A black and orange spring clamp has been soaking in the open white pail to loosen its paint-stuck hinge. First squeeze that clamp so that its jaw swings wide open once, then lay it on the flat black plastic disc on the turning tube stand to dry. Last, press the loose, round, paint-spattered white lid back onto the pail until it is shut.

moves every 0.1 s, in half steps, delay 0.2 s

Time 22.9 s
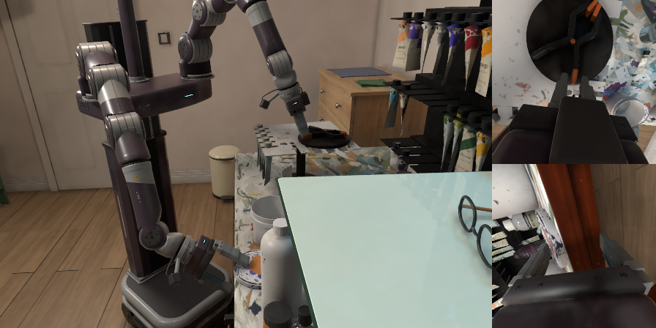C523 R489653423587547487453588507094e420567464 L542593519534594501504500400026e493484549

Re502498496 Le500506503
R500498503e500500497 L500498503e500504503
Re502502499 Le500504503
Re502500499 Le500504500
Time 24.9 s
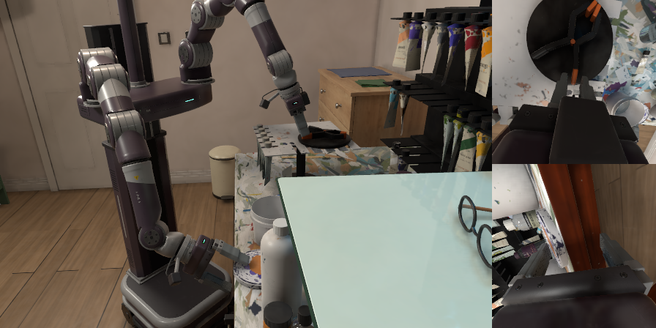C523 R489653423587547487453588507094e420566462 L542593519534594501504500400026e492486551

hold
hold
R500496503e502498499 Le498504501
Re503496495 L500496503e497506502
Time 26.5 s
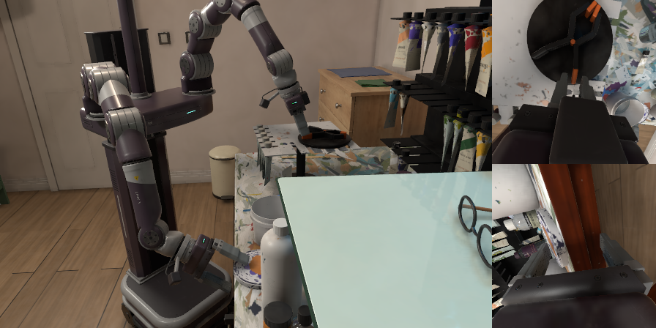C523 R489652423587547487453588507094e422564459 L542593519534594501504500400026e487491555

Le495512504
Le495516507
R500498503
L500498503
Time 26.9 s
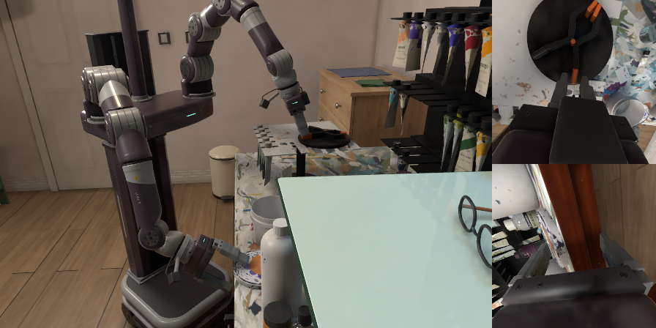C523 R489653423587547487453588507094e422564459 L542593519534594501504500400026e486493556

L500500503
hold
hold
hold
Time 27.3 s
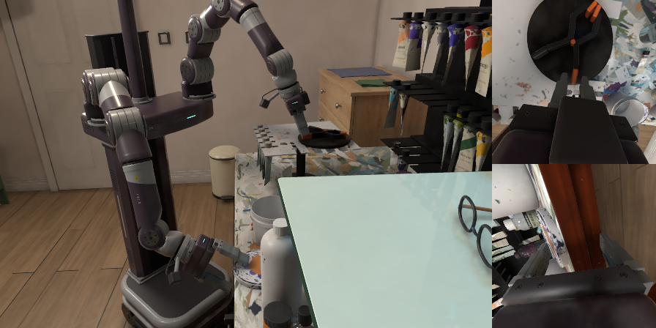C523 R489652423587547487453588507094e422563459 L542593519534594501504500400026e486493556

hold
hold
hold
hold
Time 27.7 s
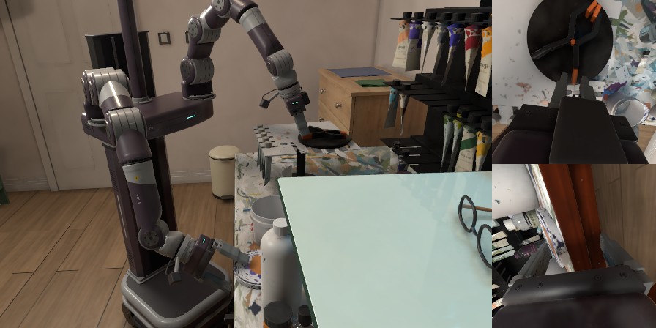C523 R489652423587547487453588507094e422563459 L542593519534594501504500400026e486493556

hold
hold
hold
hold
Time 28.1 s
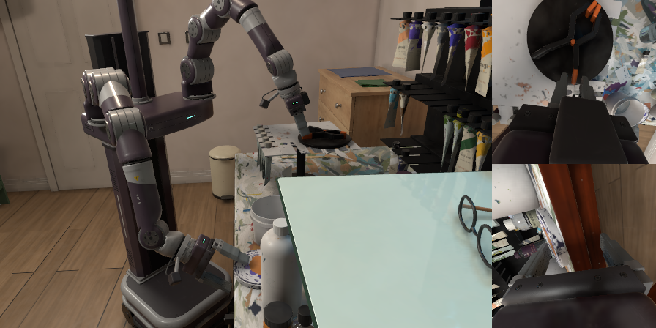C523 R489652423587547487453588507094e422563459 L542593519534594501504500400026e486493556

hold
R500504503500504500500 L497482502
R499510506500508500500 L494464502
R501510507499510498500 L483448501
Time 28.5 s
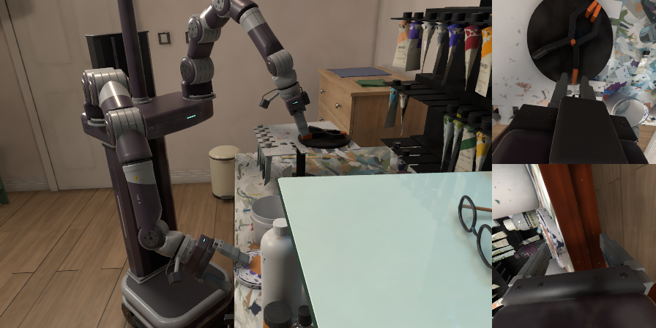C523 R489653423587547486453588507094e423564459 L542592519534594502504500400026e486493557

R498510507499510498500 L470438501
R491506505500506500500 L460430501
R482506504 L457430501
R478504504 L464448500
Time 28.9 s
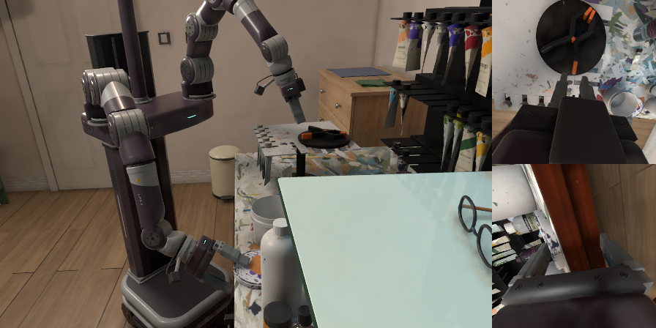C523 R489654423587546481455589510094e423565460 L537579519534594501504500400026e479486561

R477504503 L477466500
R478504502 L488484501
R480502503501500502500
R485490504499500493500 L498498501
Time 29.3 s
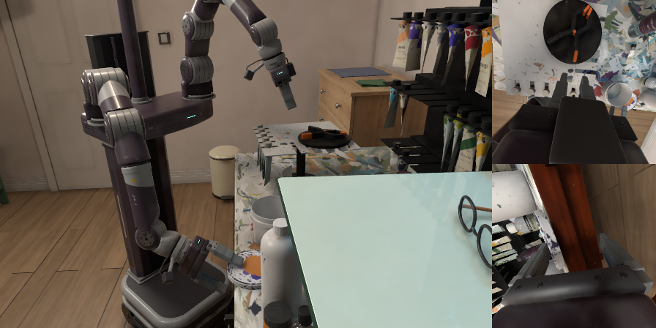C523 R485654423587546481455589509094e421564459 L531571519534594501504500400026e474482565

R490474503497500480500
R497468500493500472500
R501472502492500468500
R502476503492500463500
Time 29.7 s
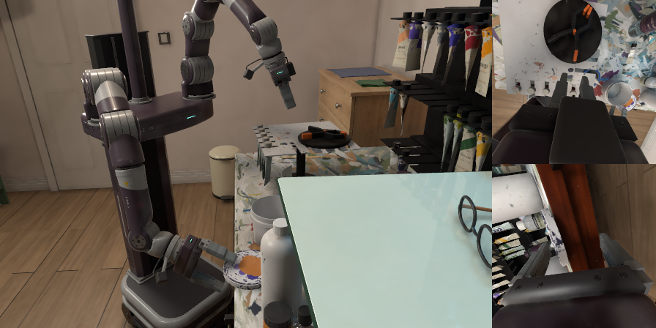C523 R483651423592534479467594507094e418566458 L531570518534594502504500400026e474482565

R501478502493500462500
R501482502493500465500
R501484502493500472500
R500490503496500482500
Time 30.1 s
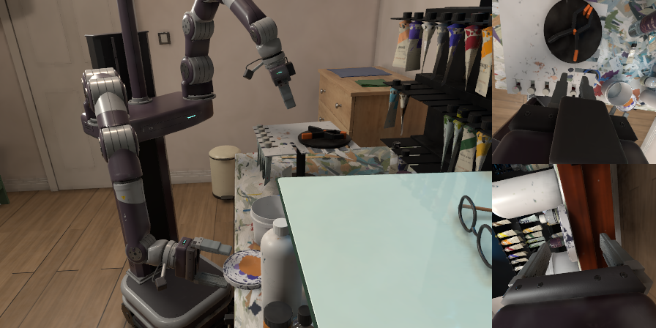C523 R483646423597508478493600502094e415578461 L531570518534594501504500400026e474482565

hold
hold
hold
R498494501500500500460
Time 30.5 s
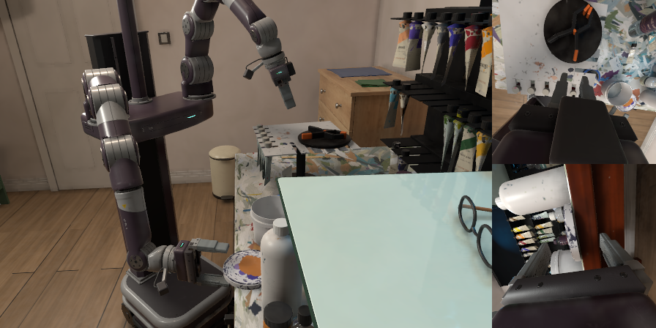C523 R483645424598500478500600500094e414582462 L531570518534594502504500400026e474482565

R498490501500500500460
R500478503500500500460
R500460503
R500432503
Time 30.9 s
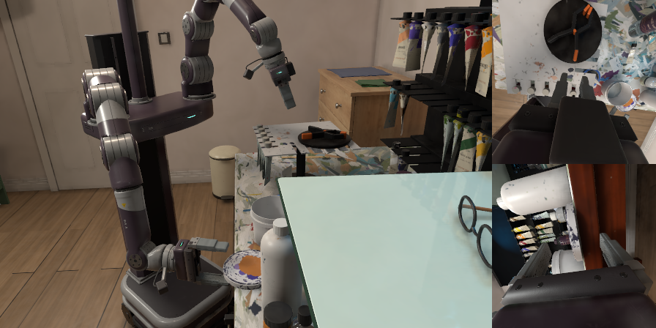C523 R483643424598500478500600500094e415579461 L531570518534594502504500400026e474482565

R500412503
R502398506500498500460
R506396513499498498460
R518420542499498498469
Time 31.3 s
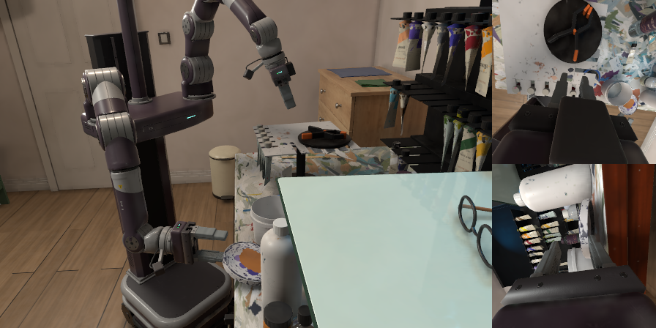C523 R483626424597501478499600500031e416560458 L531571518534594502504500400026e474482565

R531452575
R537482593
R539498599
R539500594
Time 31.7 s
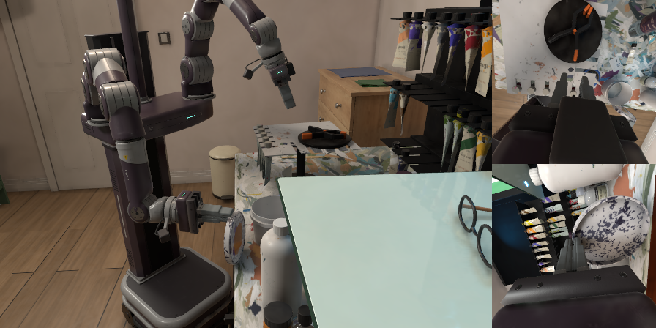C523 R489615437598500478500600500004e423547464 L531570518534594502504500400026e474482565

R534502588
R522508564
R513514536
R505514519
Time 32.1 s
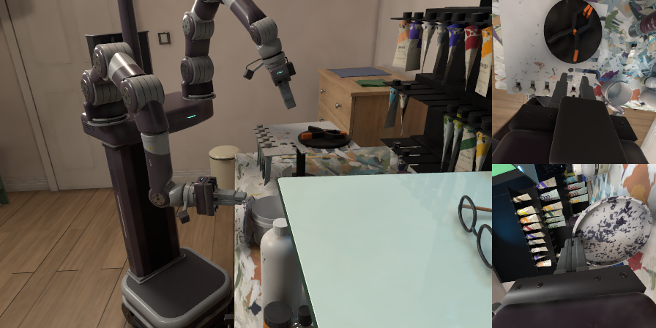C523 R496615455598499478501600499004e433547474 L531570519534594501504500400026e474482565

hold
hold
hold
hold
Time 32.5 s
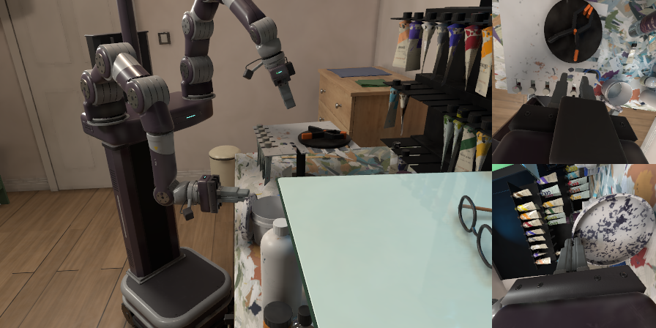C523 R497615457598497478502600498004e435548475 L531570519534594501504500400026e474482564

L503498495498504497500
L516496482495512491500
L528490465489522483500
L537484443485534474500
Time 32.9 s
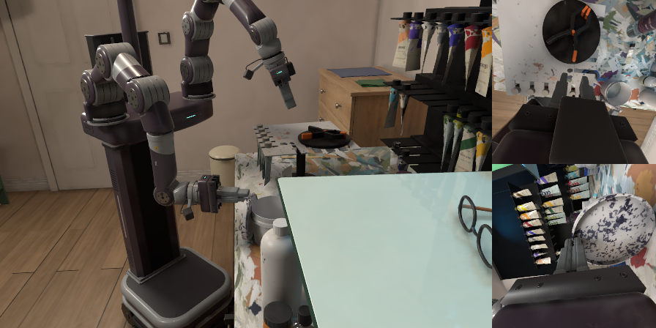C523 R497615457598497478502600498004e435548475 L533570517536593498500498400026e474482564

L535474422480548468500
L523466400476560466500
L502456386473572463500
L470452378470580462500
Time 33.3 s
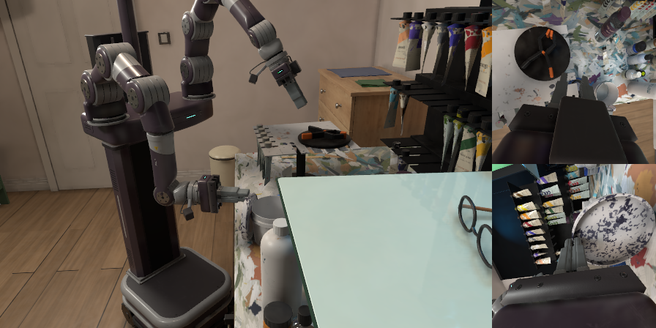C523 R497615457598497478502600498004e435548475 L540566500550581471465488407026e474483564

L441456383470586465500
L429472400474590470500
L429504429483592475500
L431528460488588479500
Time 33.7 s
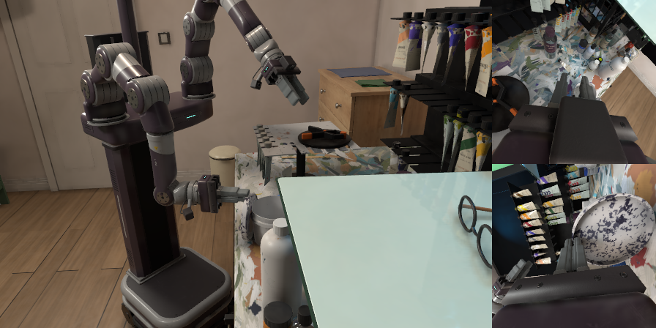C523 R497615457598497478502600498004e435548475 L530557475536559428414490449026e475482562

L430538489490582485500
R498514504 L432536508492570493500
L442530517494556499500
L456522519496540501500
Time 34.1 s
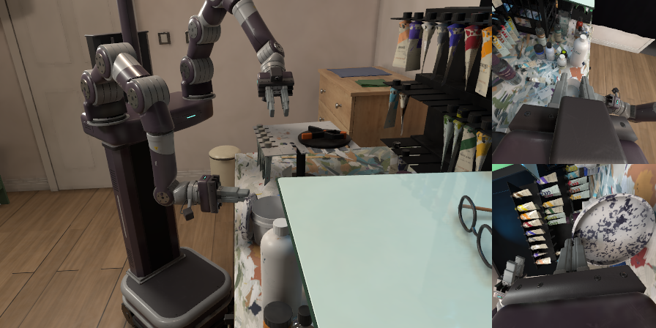C523 R497615457598497478502600498004e435548475 L515564471494552415400499507026e484488558

L474512513498522501500
L489504506
hold
L500500500
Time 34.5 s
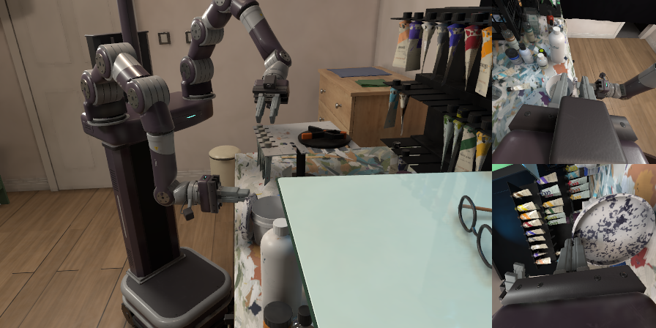C523 R497615457598497478502600498004e435548475 L509568474477550417403499526026e487490557

hold
hold
hold
hold
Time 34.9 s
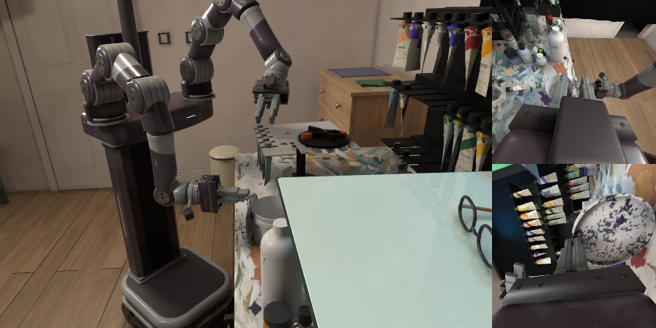C523 R497615457598497478502600498004e435548475 L509568473477550417403499526026e487490557

L500500500
hold
hold
R498512504 L500498500500502500520
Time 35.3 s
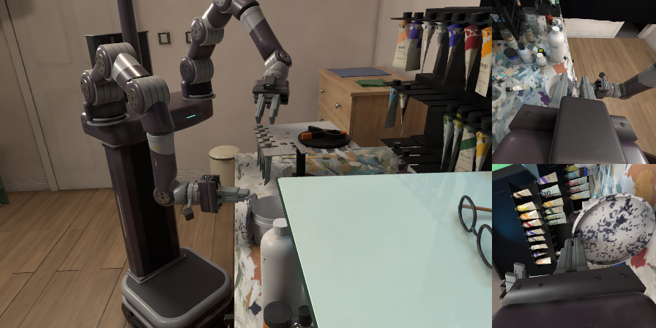C523 R497615457598497478502600498004e435548475 L509568473477550417403499526026e487490557

R497504502
R495492504
R492476503
R490458503
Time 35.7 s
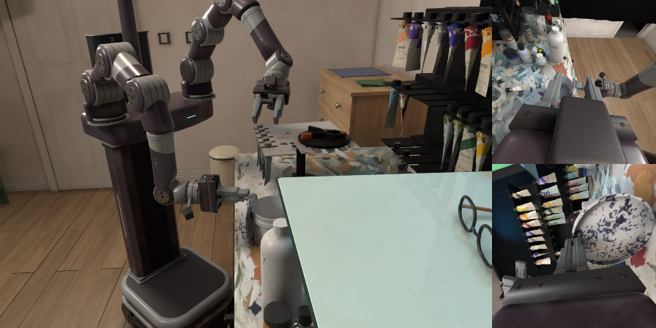C523 R497615457598500478500600500004e434546475 L509568473476550417404499527046e488491557

R484444505
R484432505
R491418502
R500406500
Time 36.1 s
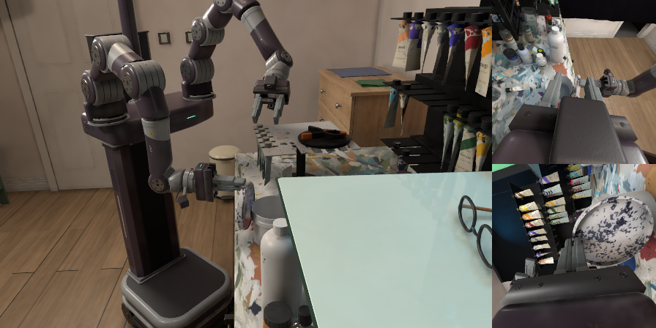C523 R494603458598501478499600500004e432534476 L509568473476550417404499527046e487490557

R504400499
R507398499
R518406496
R526416495
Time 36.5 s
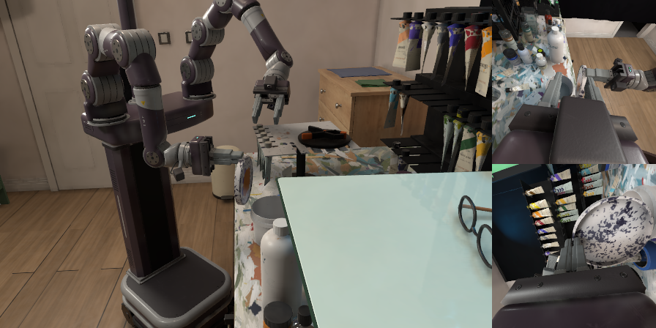C523 R495582457598500478500600500004e427514481 L509568473476550417404499527046e487490557

R532428492
R534442491
R525460493
R515474496
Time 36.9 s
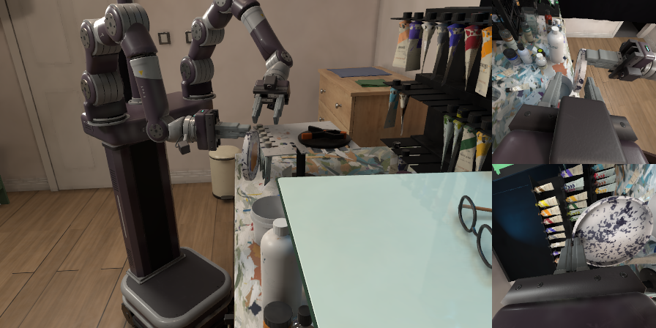C523 R502566455598500479500600500004e425503487 L509568473476550417404499527046e488490557

R507486499
hold
hold
hold
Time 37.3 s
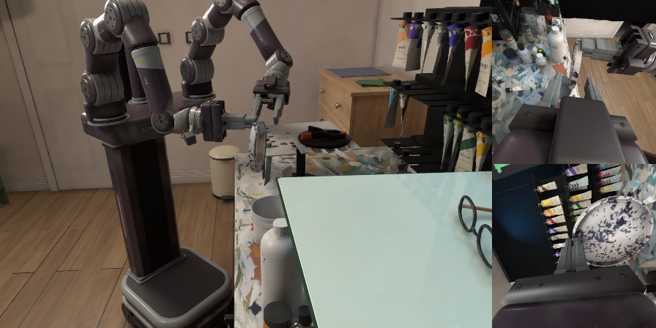C523 R504563455598500478500600500004e424501489 L509568473476550417404499527046e487490557

hold
L497498502
R498500501
hold
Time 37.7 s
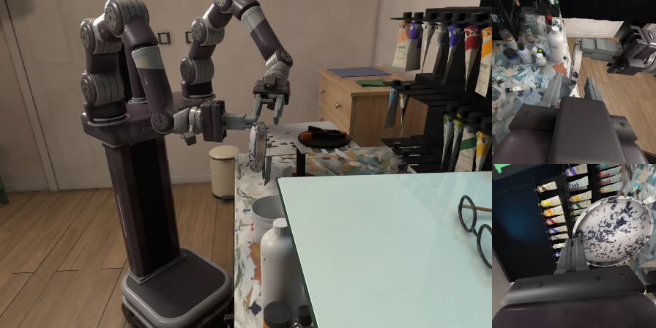C523 R504563455598500478500600500004e424501489 L509568473476550417404499527046e487490557

hold
hold
L495510494
L492520486499498498500
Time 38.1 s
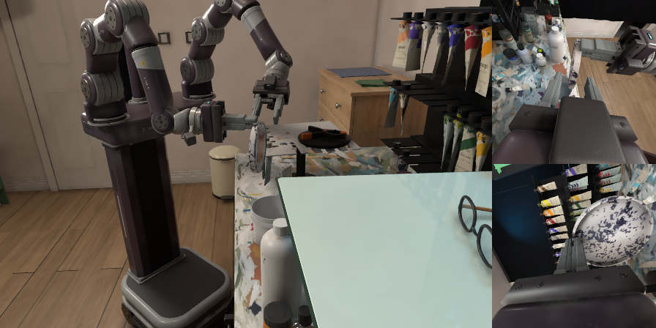C523 R504563455598500478500600500004e424501488 L509568473476550417404499527046e487490557

L490524477
L491522472
L490518475498500501500
L492514481
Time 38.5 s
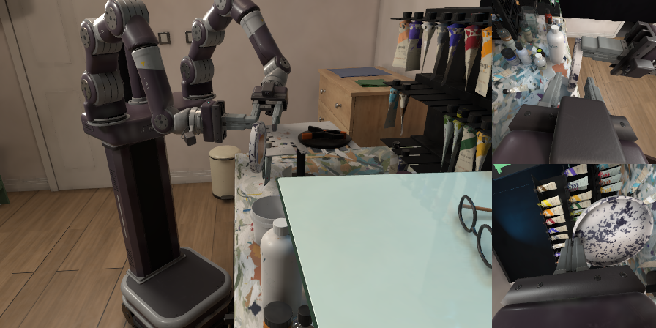C523 R504563455598500478500600500004e424501489 L507573468477550417403499526046e488494553

L494506489
hold
hold
hold
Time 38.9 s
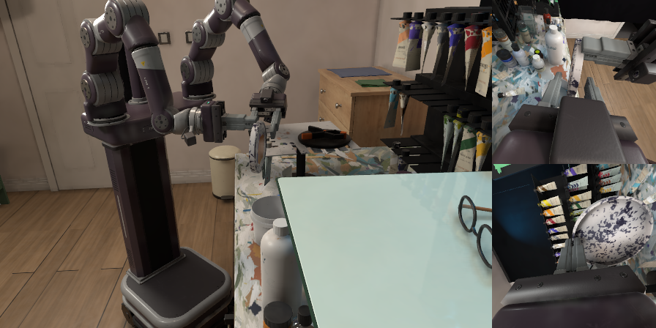C523 R504563455598500478500600500004e424501489 L506575465477549416403499526046e488496550

R498498501 L500498503500500500460
L498498501500500500460
L498498501500500500460
L498498501500500500483
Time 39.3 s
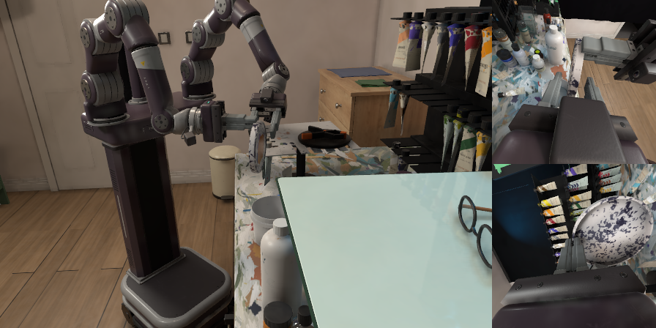C523 R504563455598500478500600500004e424501488 L506575465477549416403499526017e488496550

hold
hold
hold
hold
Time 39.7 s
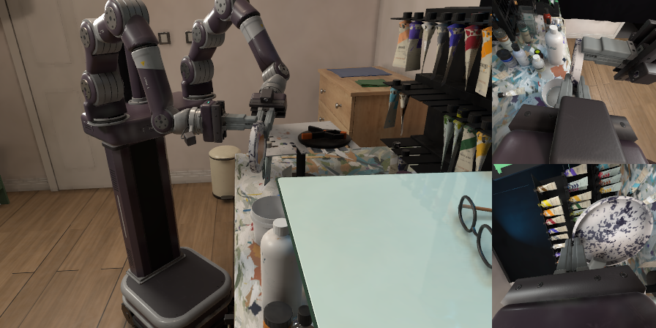C523 R504563455598500478500600500004e424501489 L506575465477550416403499526012e488496550

R498498501500500500540
R498498501500500500540
R498498501500500500540
hold
